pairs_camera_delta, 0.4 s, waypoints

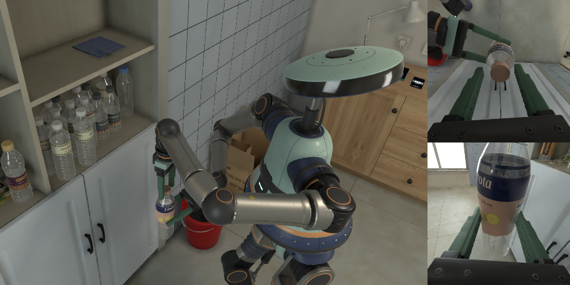R -165 248 1280, -79 49 -38, -61 -52 60, 53. L -149 146 1209, -9 79 61, -41 53 -75, 52. Camera 988, 9 -79 -61

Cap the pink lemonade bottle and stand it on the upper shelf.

R: position x=+0 y=-1 z=+0 rotation rx=+0.0 ry=+0.1 rz=+0.1 grip=-9 | L: position x=+10 y=-6 z=-25 rotation rx=+2.8 ry=-1.1 rz=+1.9
